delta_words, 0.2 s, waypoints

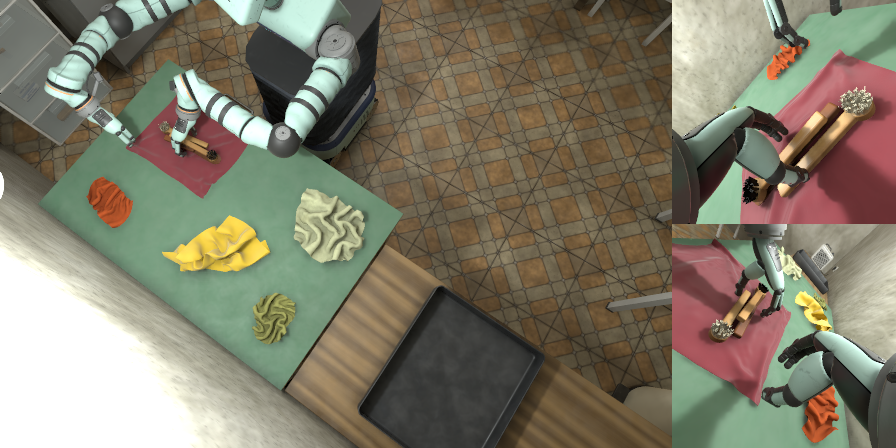R -621 1169 563, 0 100 0, 73 0 -68, 40, tips 13 13 104, 18 65 105, 4 66 105. L -456 1217 561, 0 100 0, 49 0 87, 55, tips 13 -5 105, 18 -73 105, 3 -73 106. Base. Camera 1245, -1 97 25, 100 1 0

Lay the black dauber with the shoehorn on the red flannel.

R right 0 tipaway 0 close 1t500500500i500500500m500500500 L left 1 up 1 away 4 tipaway 0 close 1t500499500i500500500m500500500
